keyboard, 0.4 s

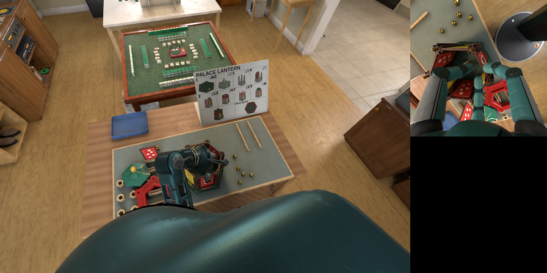R 4 682 285, 23 97 7, -67 21 -71, 23, tips 0 -21 152, 17 10 151, -17 10 151. Base. Head -37 57. Camera 893, 0 84 54, 100 0 0

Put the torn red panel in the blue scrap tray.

> f13 w1 z3
